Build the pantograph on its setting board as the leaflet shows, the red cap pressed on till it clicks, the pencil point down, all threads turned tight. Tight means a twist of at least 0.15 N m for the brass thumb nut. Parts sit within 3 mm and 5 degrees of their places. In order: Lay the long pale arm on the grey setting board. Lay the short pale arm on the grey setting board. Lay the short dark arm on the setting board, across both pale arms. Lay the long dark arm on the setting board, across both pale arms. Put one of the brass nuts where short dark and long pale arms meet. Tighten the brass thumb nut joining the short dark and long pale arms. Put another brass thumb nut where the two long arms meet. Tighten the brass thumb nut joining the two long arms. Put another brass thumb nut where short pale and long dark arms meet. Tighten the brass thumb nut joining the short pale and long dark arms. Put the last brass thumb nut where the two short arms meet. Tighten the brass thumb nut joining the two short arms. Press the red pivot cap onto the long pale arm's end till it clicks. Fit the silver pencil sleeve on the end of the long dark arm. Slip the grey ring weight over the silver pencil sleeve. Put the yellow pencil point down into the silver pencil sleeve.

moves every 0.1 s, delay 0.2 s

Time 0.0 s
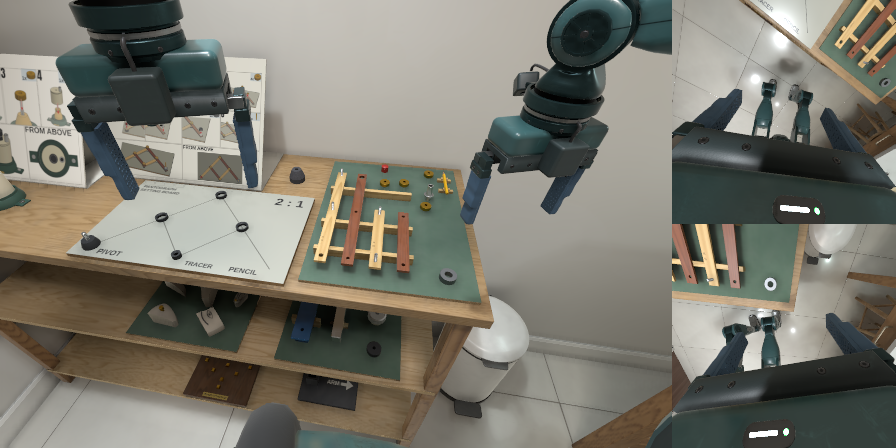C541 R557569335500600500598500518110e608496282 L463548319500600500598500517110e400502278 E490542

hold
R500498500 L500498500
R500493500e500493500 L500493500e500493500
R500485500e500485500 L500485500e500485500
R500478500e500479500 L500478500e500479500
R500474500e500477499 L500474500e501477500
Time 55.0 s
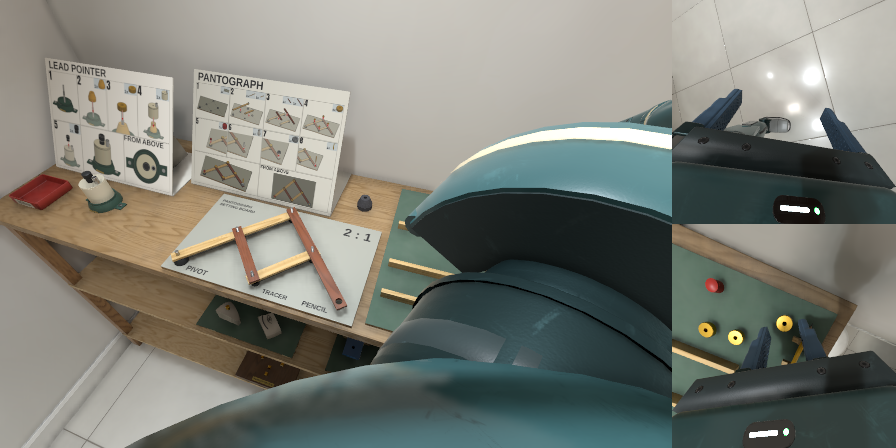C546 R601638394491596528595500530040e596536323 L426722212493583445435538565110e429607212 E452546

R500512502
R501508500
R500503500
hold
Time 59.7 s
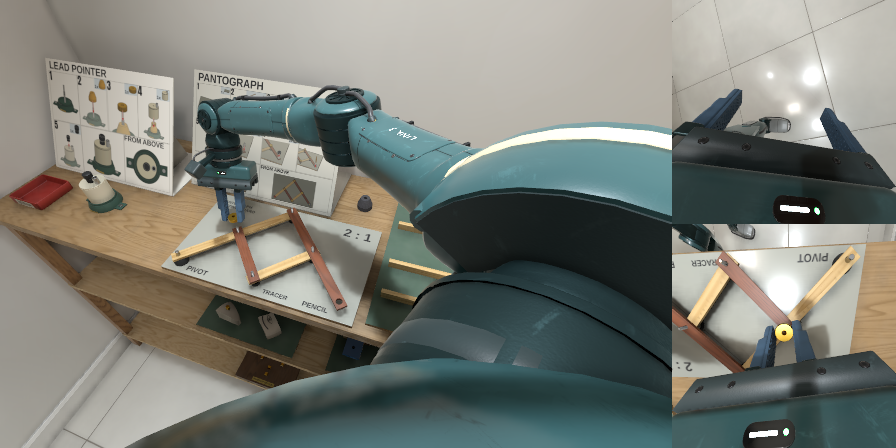C546 R441628374496596471401500511024e502556347 L426722211493583445435538565110e429608212 E452546

hold
R500503501
R499507500
R499509500
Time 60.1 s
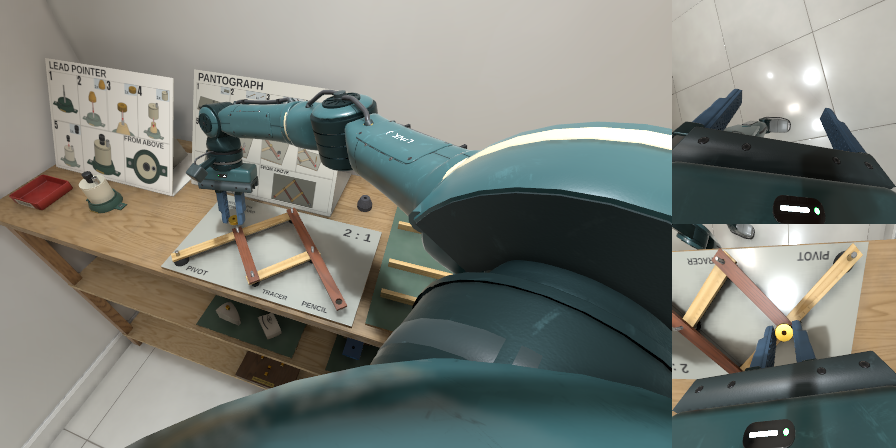C546 R441629374496596471401500511024e502556347 L426722211493583445435538565110e429608212 E452546

R499507500
R500504500
hold
hold
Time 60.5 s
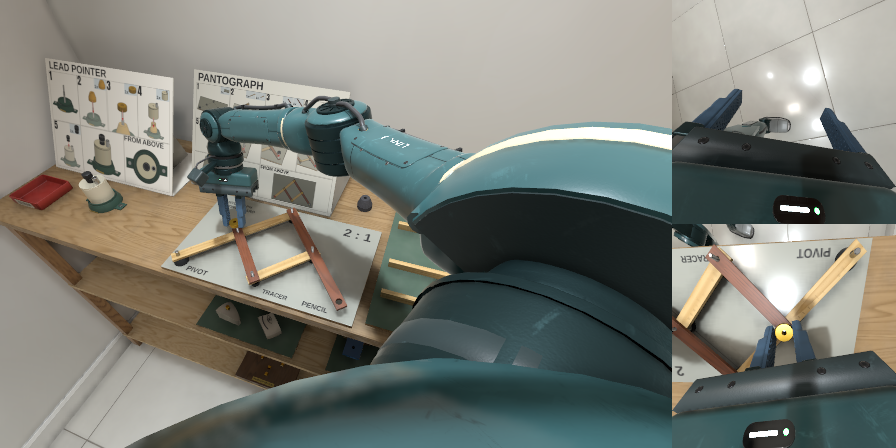C546 R441632374496596471401500512024e500558345 L426722211493583445435538565110e429608212 E452546

hold
R501503500
R501507500
R500509500
R500509500
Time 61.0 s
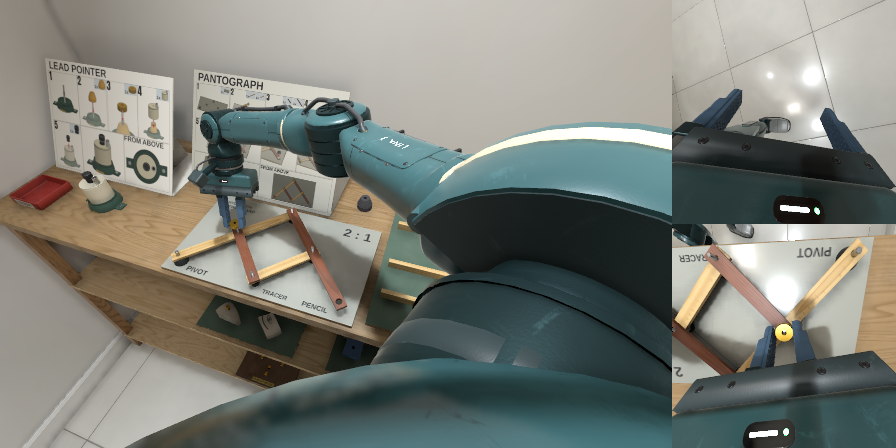C546 R441632374496596471401500512024e500558345 L426722211493583445435538565110e429608212 E452546

R500506500
hold
hold
R500501500500500499511
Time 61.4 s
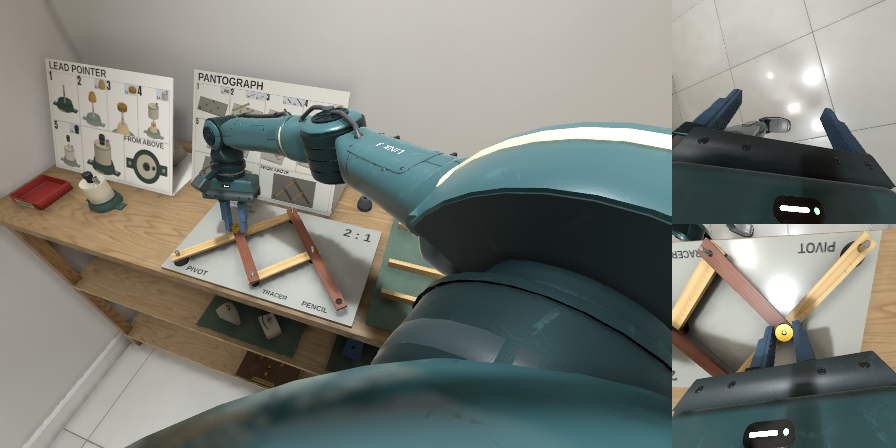C546 R441635374496596471401500512024e499560344 L426722212493583445434538565110e429608212 E452546

hold
hold
hold
R500500501504500500500
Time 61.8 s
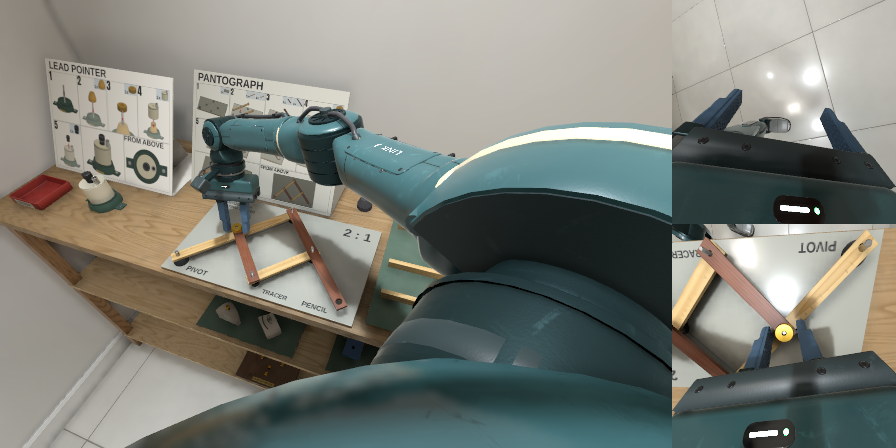C546 R441636373497596471401501511035e498560344 L426722211493583445435538565110e429608212 E452546

R500500501509500499500
R501500501514500498500
R501500501517500498500
R501501501515500498500
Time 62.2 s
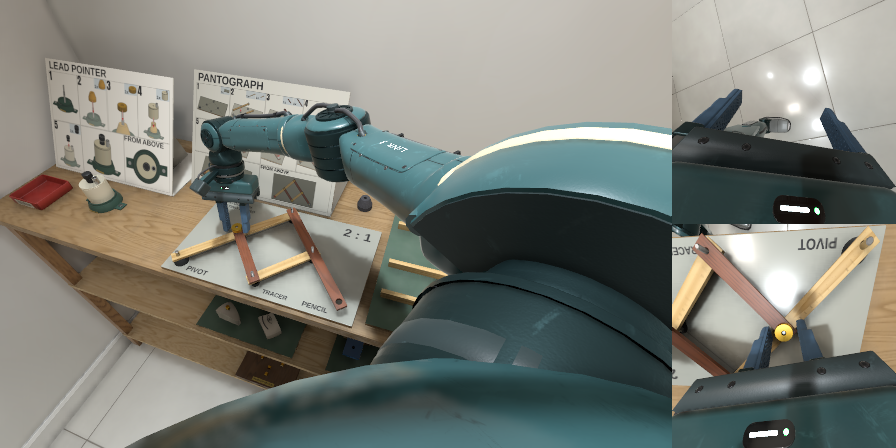C546 R441636374498598479401501512035e504558347 L426722211493583445435538565110e429608212 E452546

R501501501511500498500
R500500501506500499500e503493502
hold
hold
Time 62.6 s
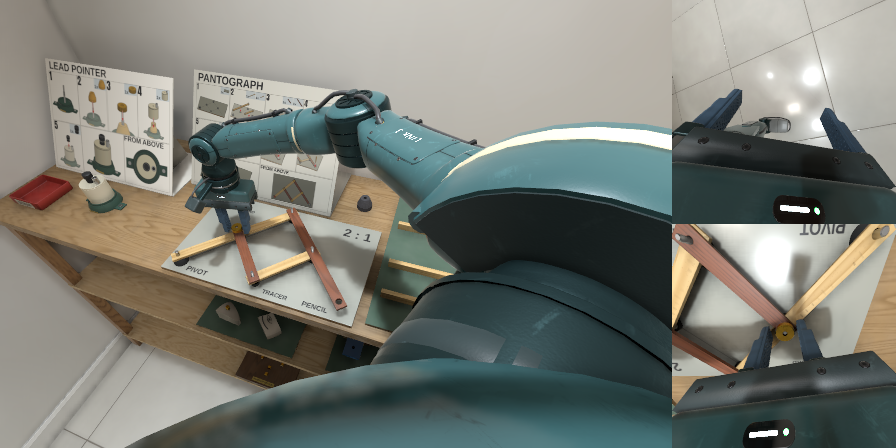C546 R442636374501600497401501512035e507556349 L426722211493583445434538565110e429608212 E452546

hold
hold
R499499500500500501465
hold
hold
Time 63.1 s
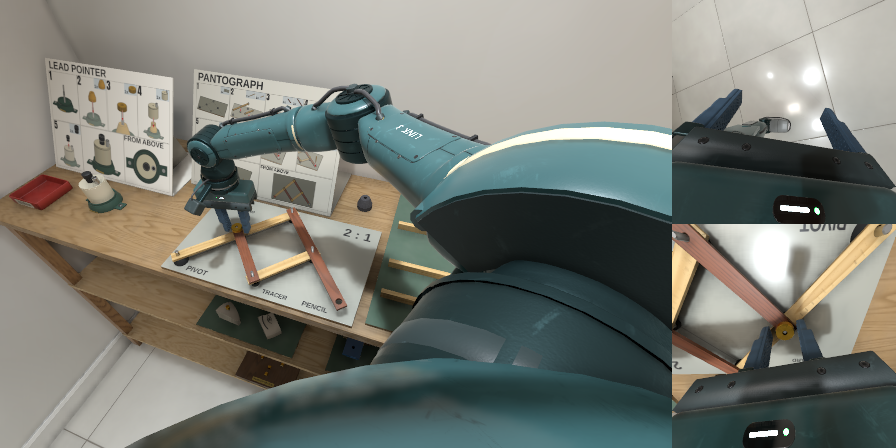C546 R441635375500600499401501511035e508554349 L426722211493583445435538565110e429607212 E452546

hold
hold
R500501500
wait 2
R500501500500510500500
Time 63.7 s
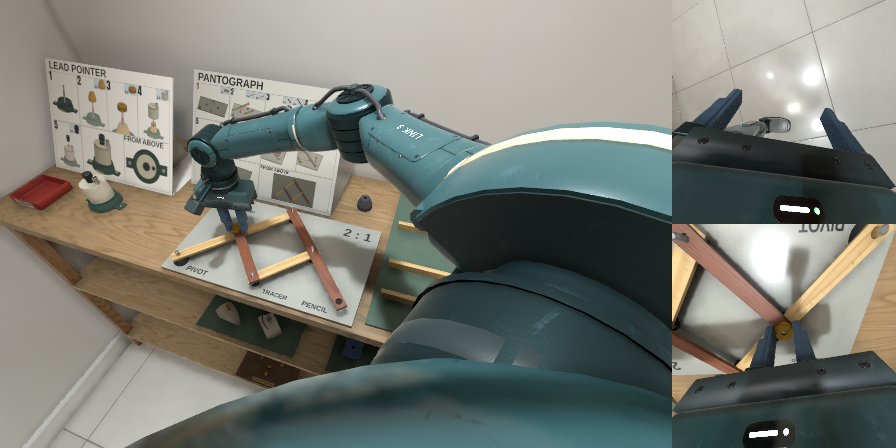C546 R441635375500600499401500512024e508554350 L426722211493583445435538565110e429607212 E452546

R500501500500522500500
R500501500500536500500
R500501500500545500500
R500501500500551500500e498499501
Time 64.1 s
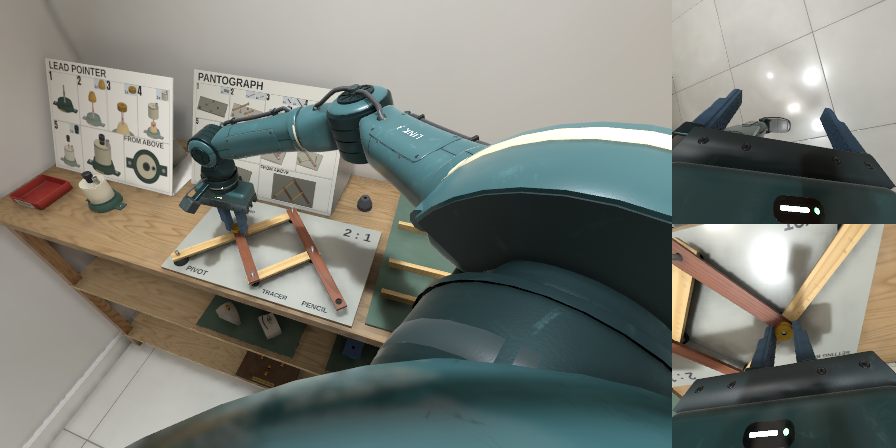C546 R441635375499600499408500540024e508555349 L426722211493583445435538565110e429607212 E452546

R500501500500554500500
R500501500500556500500
R500501500500556500500
R500501500500557500500e498499500
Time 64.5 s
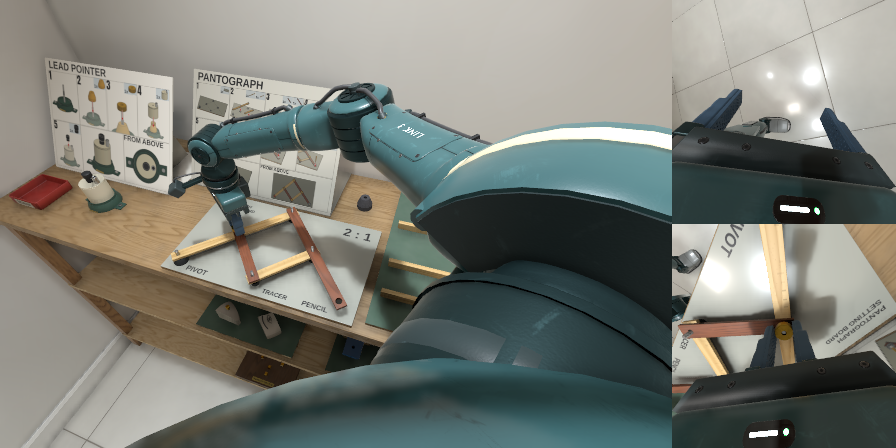C546 R441635375499600500460500592024e508554350 L426722212493583445435538565110e428607212 E452546

R500501500500556500500
R500501500500556500500
R500501500499556500500
R500501500499556500500e498499500
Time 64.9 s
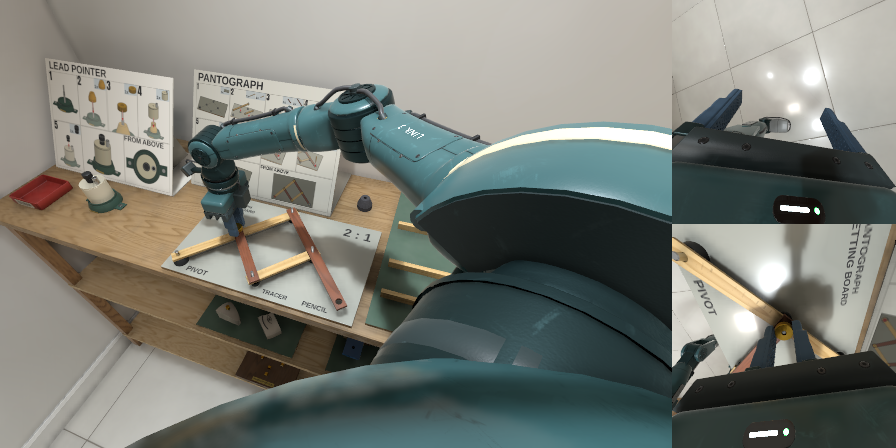C546 R441635375499600501538500592024e508555350 L426722211493583445434538565110e429607212 E452546

R500501500500556499500
R500501500500556500500
R500501500500555500500
R500501500500556500500e498499500
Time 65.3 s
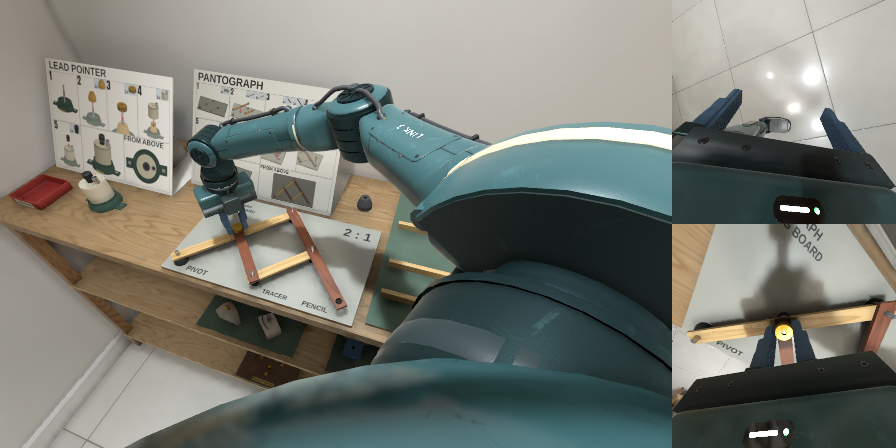C546 R441635375500600500593500537024e508555350 L426722212493583445435538565110e429607212 E452546

R500501500500556500500
R500501500500556500500
R500500500500555501500
R500500500500552501500e499499501
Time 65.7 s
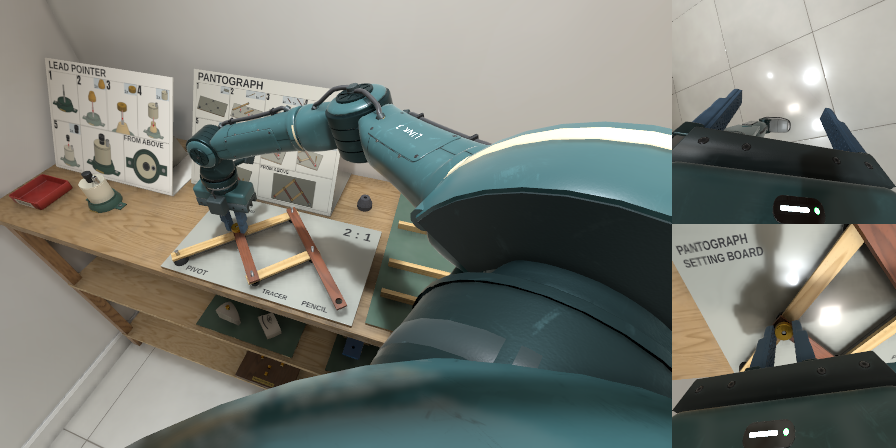C546 R441635375500600500591500459024e508554349 L426722211493583445435538565110e429607212 E452546

R500500500500547500500
R500500500500537500500
R500500500500526500500
R500500500500514500500
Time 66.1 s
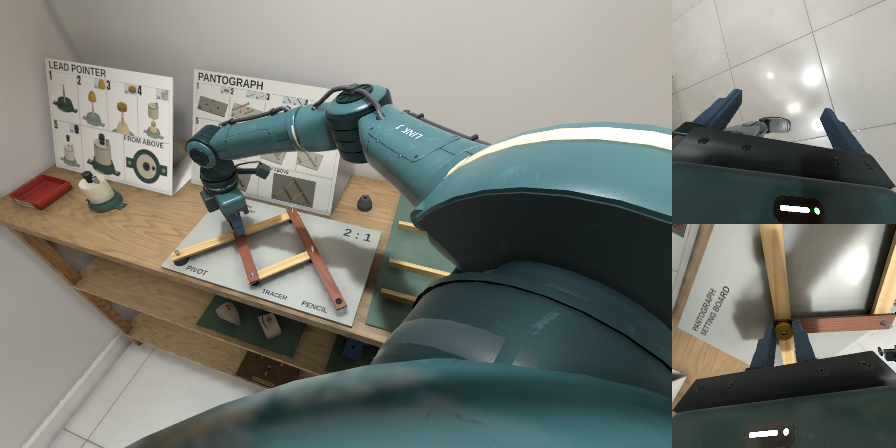C546 R441635375500600500547500412024e508554349 L426722211493583445435538565110e429607212 E452546

hold
hold
R500500500500500500510
R500500500500500500509
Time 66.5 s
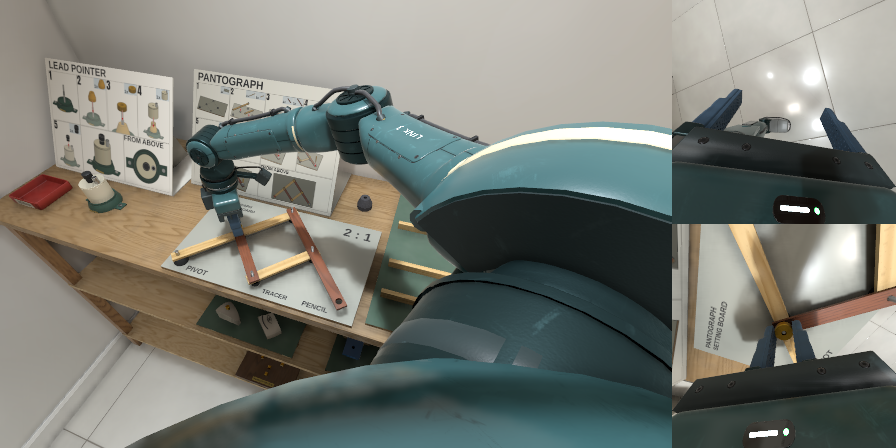C546 R441635375500600500535500406024e508555349 L426722211493583445435538565110e429607212 E452546

hold
hold
R500500500500498500500
R500500500500490500500
R500500500500478500500
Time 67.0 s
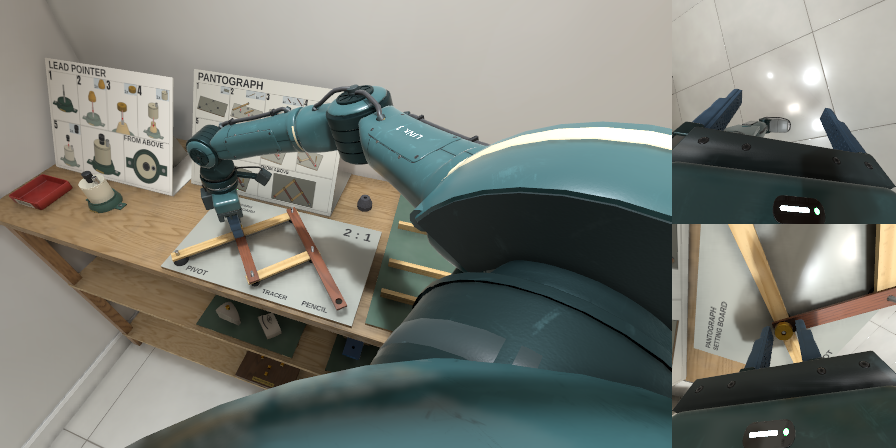C546 R441635375500600500535500406033e508555349 L426722211493583445435538565110e429607212 E452546

R500500500500465500500
R500500500500455500500e501498500
R500501500500448500500
R500500500500446500500
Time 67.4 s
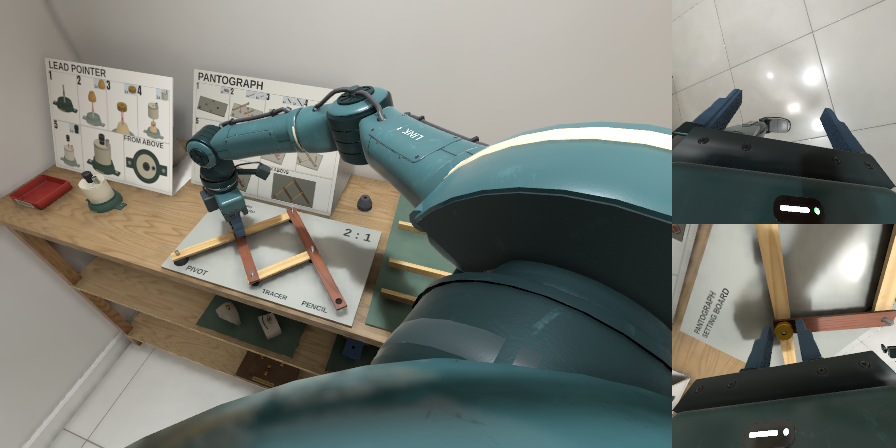C546 R441635375500600500567500426033e508555349 L426722211493583445435538565110e429607212 E452546

R500500500500444500500e499499501
R500500500500444500500
R500500500500444500500
R500500500500445499500
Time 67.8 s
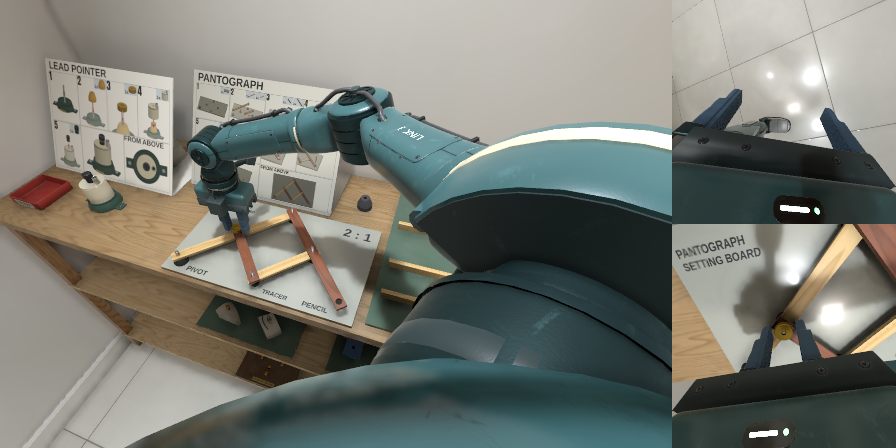C546 R441635375500600500600500495033e508554350 L426722211493583445435538565110e429607212 E452546

R500500500500445499500e499498499
R500500500500445500500
R500500500500445500500
R500500500500444500500
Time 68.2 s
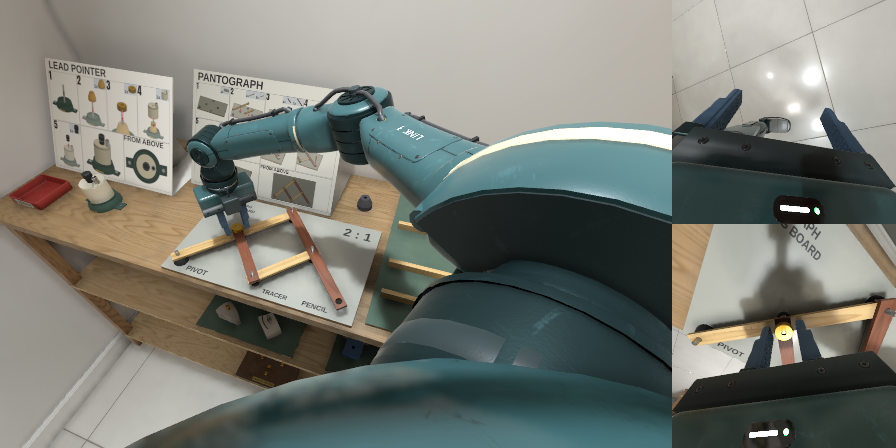C546 R441635375500600500574500568033e508555349 L426722211493583445435538565110e429607212 E452546

R500500500500443500500e497498501
R500500500500444500500
R500500500500444500500
R500500500500444499500
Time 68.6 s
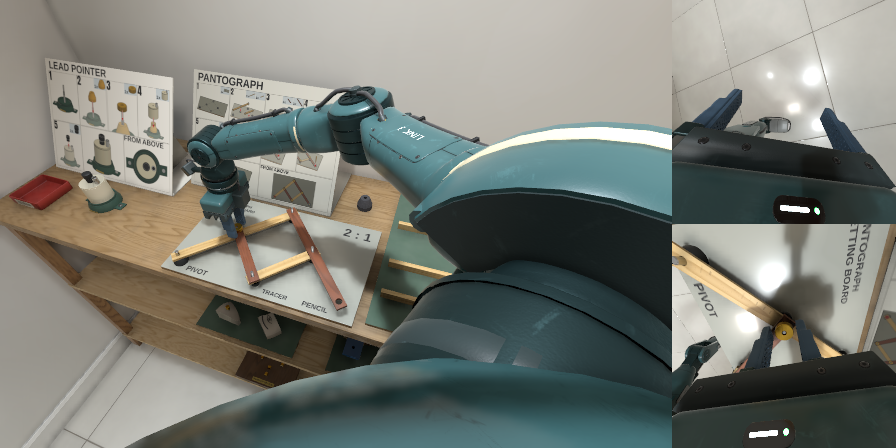C546 R441635375500600500503500600033e508554350 L426722211493583445435538565110e429607212 E452546

R500500500500445499500
R499500500500445500500e498497500
R500500500500448500500
R500499500500452500500
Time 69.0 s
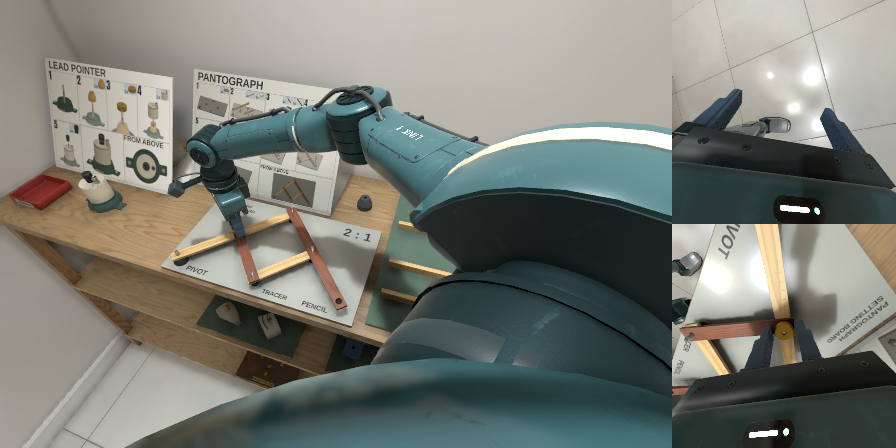C546 R441635375500600500438501578033e508555349 L426722211493583445435538565110e429607212 E452546

R500500500500462500500
R500500500500474500500
R500500500500487500500
R500500500500496500500
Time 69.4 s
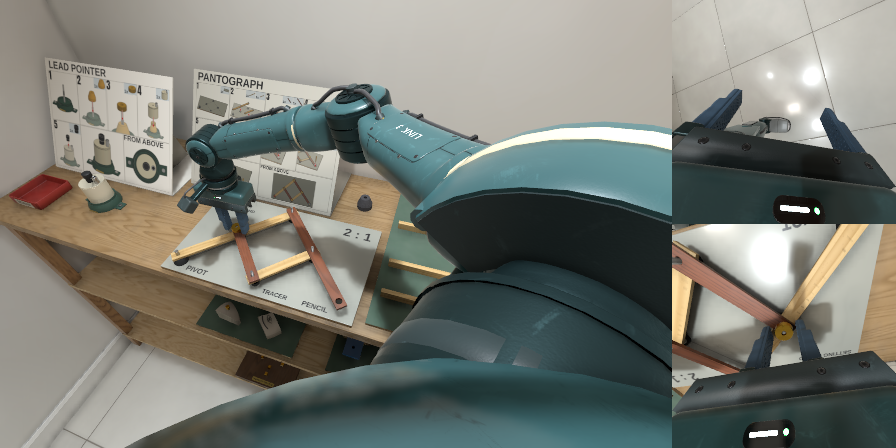C546 R441635375500600500402500519033e507555349 L426722211493583445435538565110e428607212 E452546

hold
R500500500500500500467
R500500500
hold
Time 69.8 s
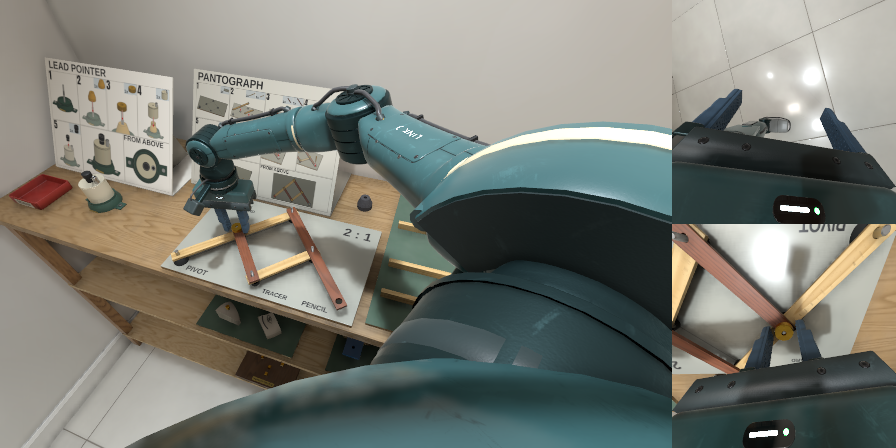C546 R441635375500600500401500511033e507555349 L426722211493583445435538565110e428607212 E452546

hold
R500500500500502500500
R500500500500511500500
R500500500500522500500
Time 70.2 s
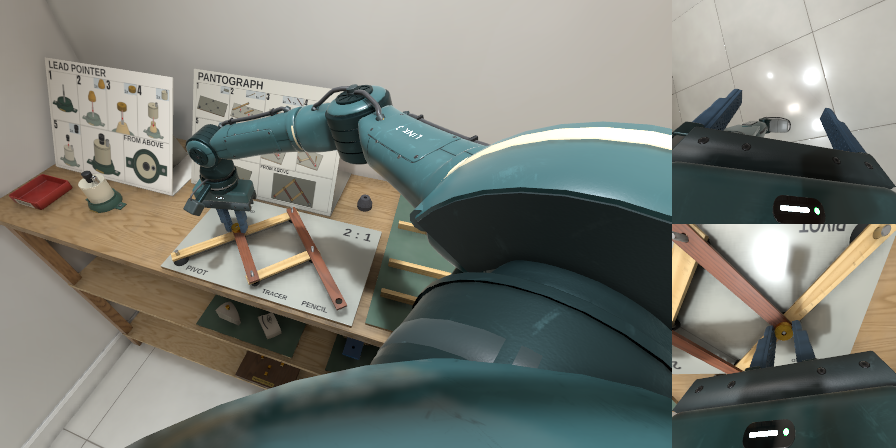C546 R441635374500600500401500511024e507555349 L426722211493583445435538565110e429607212 E452546

R500500500500535500500e500498500
R500500500500545500500
R500500500500552500500
R500500500500554500500
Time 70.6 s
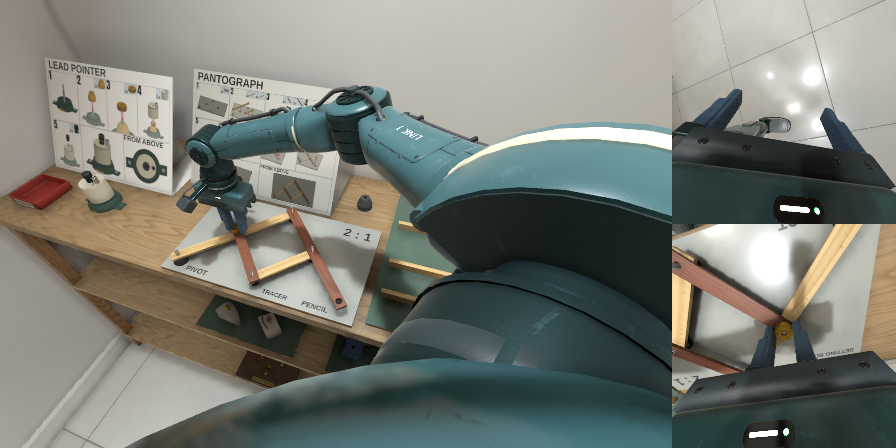C546 R441635375500600500412500547024e507554349 L426722211493583445435538565110e429607212 E452546

R500500500500555500500e500498500
R500500500500556500500
R500500500500557500500
R501500500500556500500
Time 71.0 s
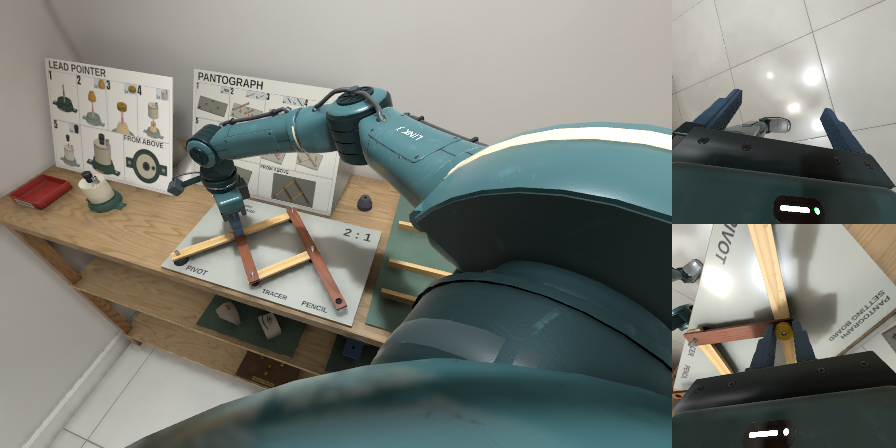C546 R441635375500600500470500595024e508555349 L426722211493583445435538565110e429607212 E452546

R501500500500556500500e501498501
R500500500500556500500
R500500500500556500500
R500500500500556500500
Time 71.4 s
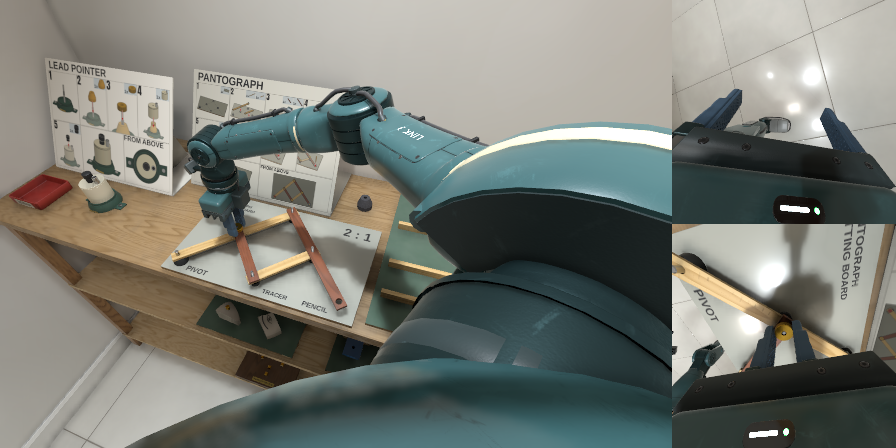C546 R441635375499600500547500588024e508554350 L426722211493583445435538565110e429607212 E452546

R500500500500556500500e499498500
R500500500500556500500
R500500500500556500500
R500500500500556500500
